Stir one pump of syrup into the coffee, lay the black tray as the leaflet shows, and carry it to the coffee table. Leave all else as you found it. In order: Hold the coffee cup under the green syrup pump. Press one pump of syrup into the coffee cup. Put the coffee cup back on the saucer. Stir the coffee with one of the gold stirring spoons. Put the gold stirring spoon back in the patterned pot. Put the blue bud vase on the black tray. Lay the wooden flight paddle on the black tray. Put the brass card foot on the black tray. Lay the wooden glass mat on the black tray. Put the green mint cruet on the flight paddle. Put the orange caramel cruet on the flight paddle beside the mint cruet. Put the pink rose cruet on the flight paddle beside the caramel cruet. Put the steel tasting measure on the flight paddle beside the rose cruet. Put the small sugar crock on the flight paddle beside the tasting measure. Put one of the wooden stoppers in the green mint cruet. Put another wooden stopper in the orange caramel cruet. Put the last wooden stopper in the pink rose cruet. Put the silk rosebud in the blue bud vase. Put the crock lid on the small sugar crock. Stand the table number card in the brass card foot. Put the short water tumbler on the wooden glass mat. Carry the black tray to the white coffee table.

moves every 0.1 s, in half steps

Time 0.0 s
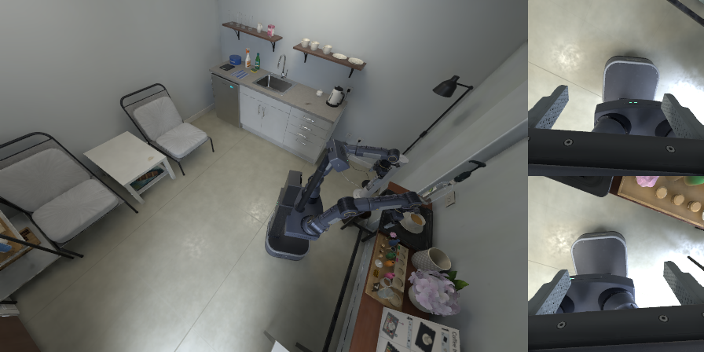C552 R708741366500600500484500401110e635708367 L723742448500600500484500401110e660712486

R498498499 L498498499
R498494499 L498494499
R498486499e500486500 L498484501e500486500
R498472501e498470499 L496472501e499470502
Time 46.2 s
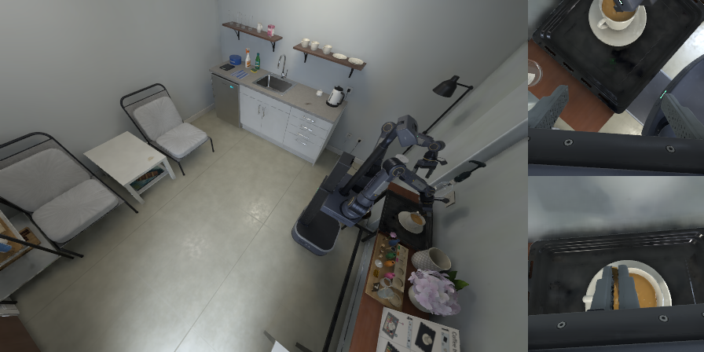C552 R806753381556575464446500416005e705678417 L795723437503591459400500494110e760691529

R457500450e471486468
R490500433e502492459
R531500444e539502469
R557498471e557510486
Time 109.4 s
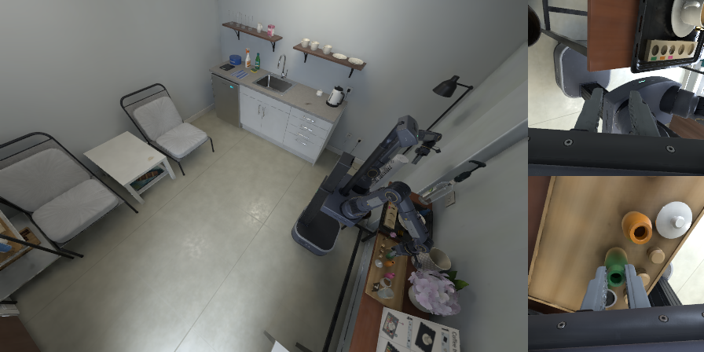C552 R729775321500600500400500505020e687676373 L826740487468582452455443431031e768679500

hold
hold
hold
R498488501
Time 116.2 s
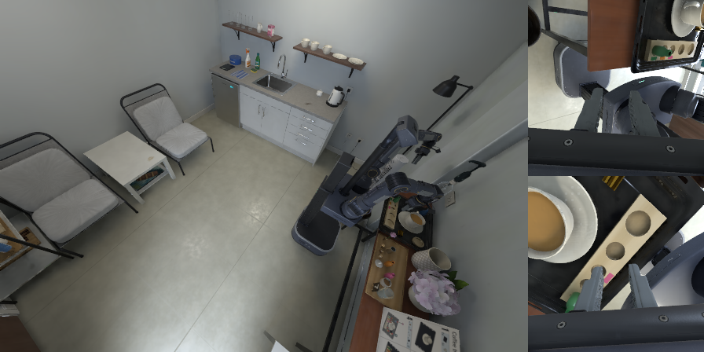C552 R768755390501600500402501483029e693674387 L826740488468582452455443431031e768680499

R445486407499496502500
R445492409500496500500
R445496409498496499500
R443498409498496501500
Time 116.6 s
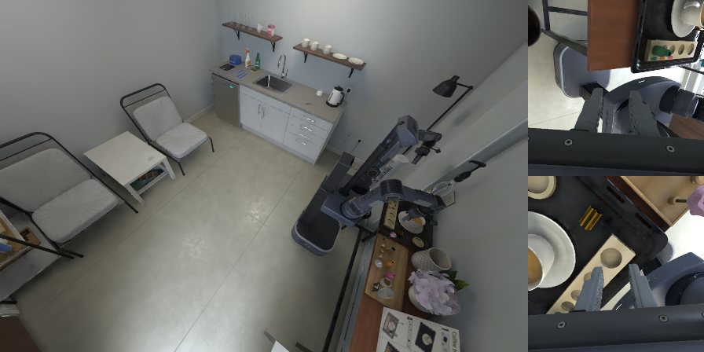C552 R755753368501600500402501479029e681675376 L826740488468582452455443431031e768680499

R444500407499496502500
R445502409500496500500
R447506410498496499500
R445512409498496499500
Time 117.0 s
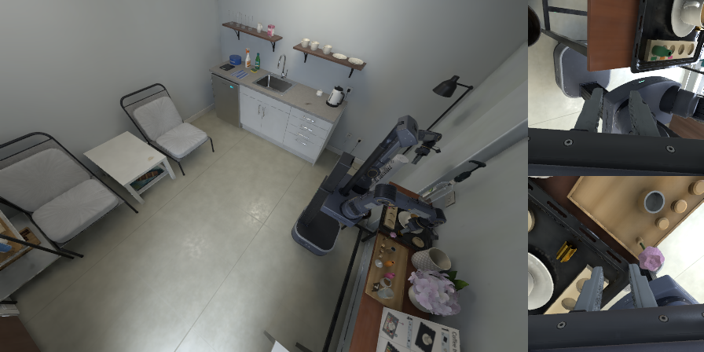C552 R744754348501600500403501476029e671678371 L826740488468582452455443431031e768680499

R445518409500496500500
R446522412499496502500
R446526412498496501500
R448532412498496499500
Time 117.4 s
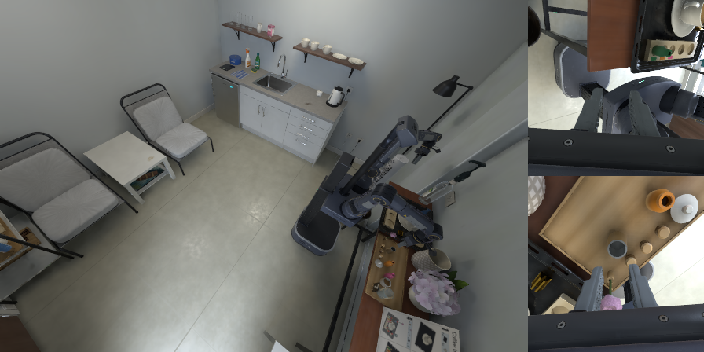C552 R733759329500600500404500473029e670679371 L826740488468582452455443431031e768680500

R448534414
R449534417498498499500e563486510
R455530426498496501500e573490506
R467522444
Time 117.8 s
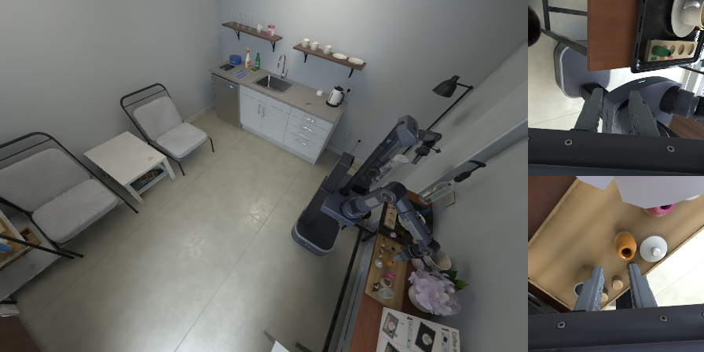C552 R723766312500600500404500471029e682676372 L826740487468582452455443431031e768679500

R478514465
R489506485
hold
hold
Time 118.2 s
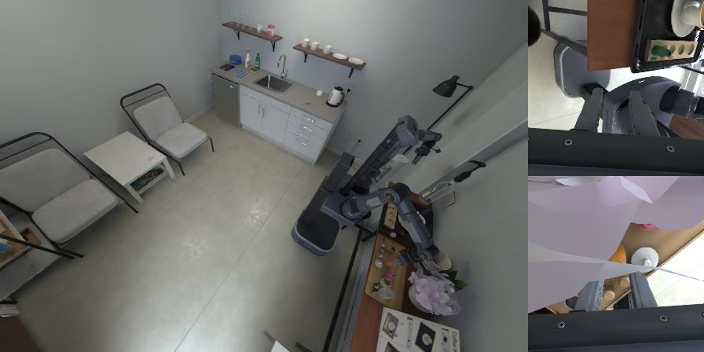C552 R721768309500600500404500471029e686676371 L826740488468582452455443431031e768680500

hold
hold
hold
R499498504
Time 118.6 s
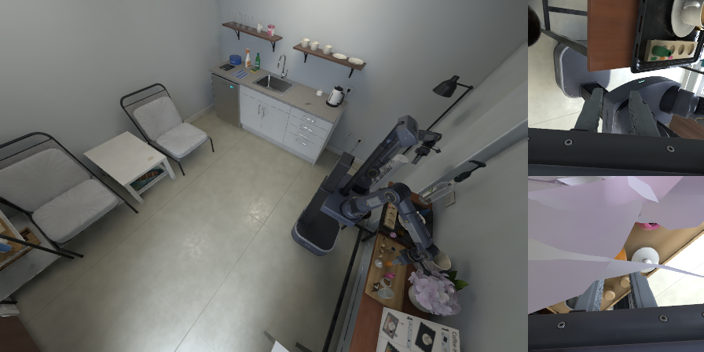C552 R721768309500600499404500471029e686676371 L826740487468582452455443431031e768680500

hold
hold
hold
R496516499501500498500
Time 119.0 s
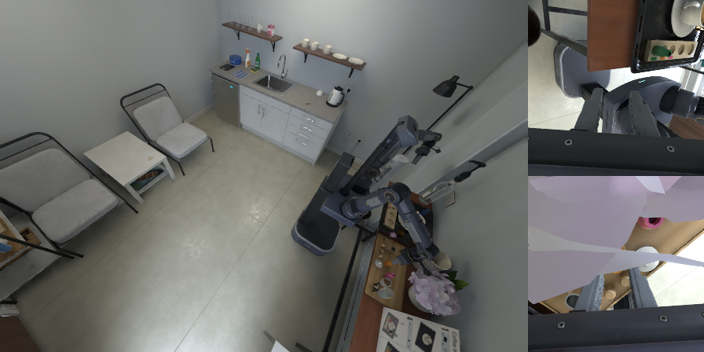C552 R721768309500600499404500471029e686676371 L826740487468582452455443431031e768680500

R496530499
R496536501
R498532501
R498520501
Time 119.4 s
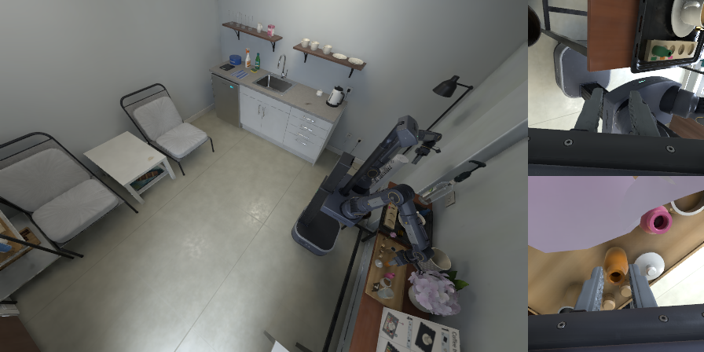C552 R721775309500600500404500471029e691677370 L826740487468582452455443431031e768680500

hold
hold
R498498499502500501471
hold
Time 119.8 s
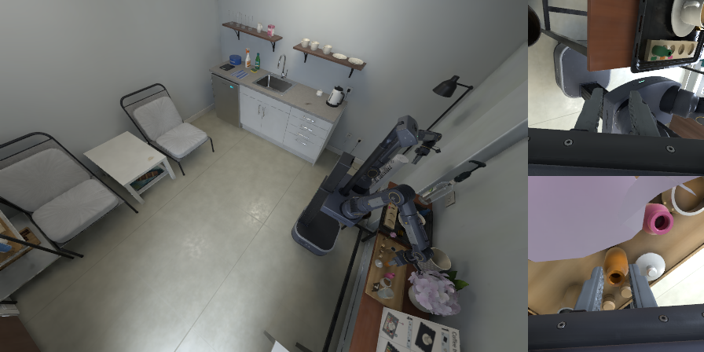C552 R721775309500600501404500471029e692677370 L826740488468582452455443431031e768680500

R498500499500500500500
R498498501
hold
hold
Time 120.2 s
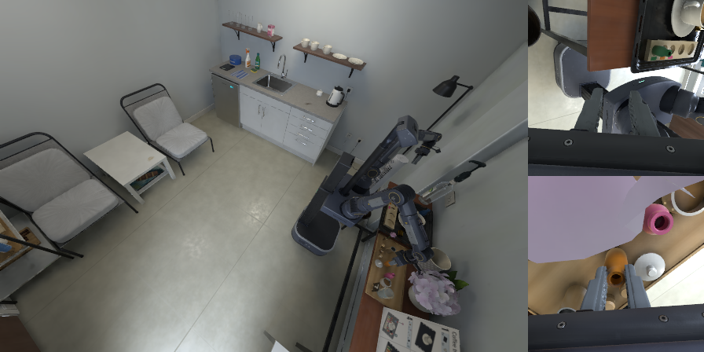C552 R721775309500600500404500471020e692677370 L826740488468582452455443431031e768680500

R498496501
R498478501
R499458502
R505440514
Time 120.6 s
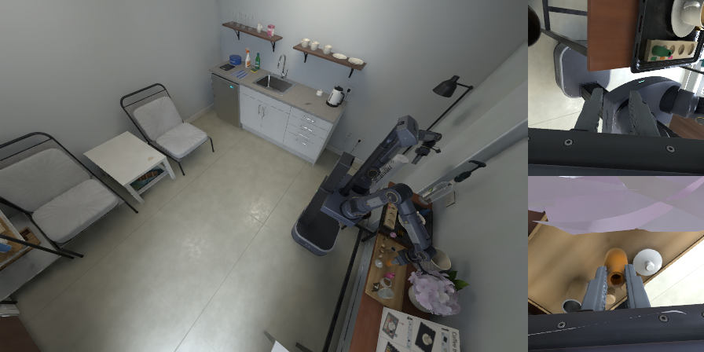C552 R721770309500600500404500471020e688677371 L826740487468582452455443431031e768680500

R513428528
R528432553500502500500
R537442572500504500500
R543446579
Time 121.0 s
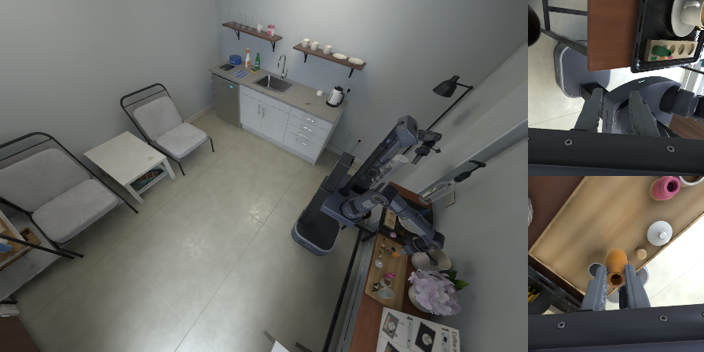C552 R728756321501600499404500472020e671678371 L826740488468582452455443431031e768680500

R543450581502504501500
R546452586502504501500
R548458587502504501500
R548466587500504500500
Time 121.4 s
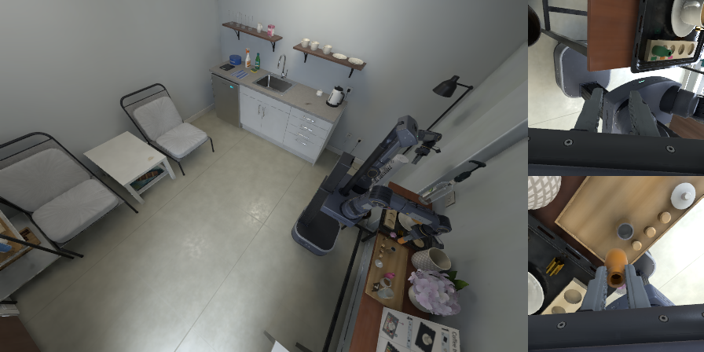C552 R739746339500600500403500475020e666680369 L826740487468582452455443431031e768680500

R551472592501504498500
R549482591502504499500
R550488594502504501500
R551494592500504500500
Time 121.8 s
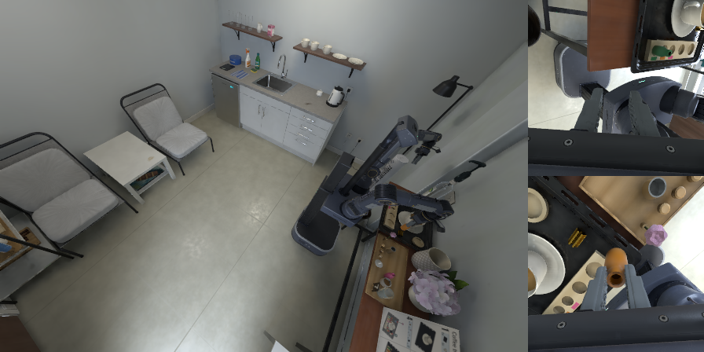C552 R750743359500600500402500478020e672678371 L826740488468582452455443431031e768680500

R549498591501506498500
R550504594
R551512592502504499500e553484545
R549522589500504500500
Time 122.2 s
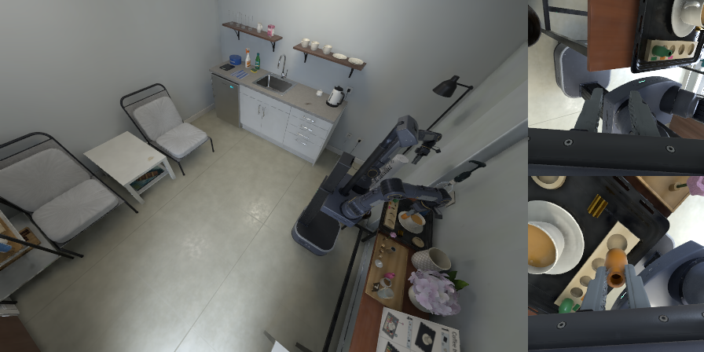C552 R761744379500600500402500482020e682675378 L826740488468582452455443431031e768679500

R547528589500504500500
R546536584501504498500
R545544582501504498500
R543550579501504498500
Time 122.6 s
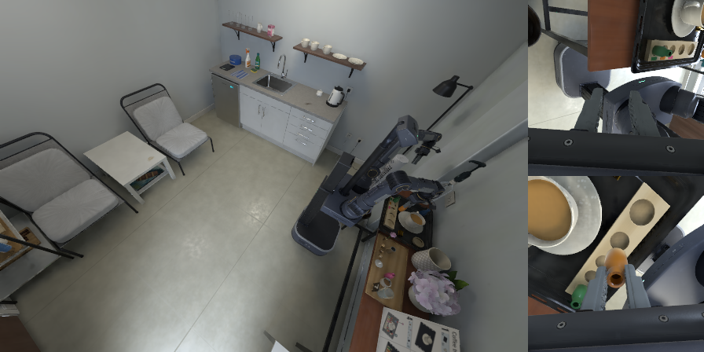C552 R772753397500600499401500485020e695673389 L826740488468582452455443431031e768679500

R541554575
R539558572502502499500
R538558570502502499500
R531546556
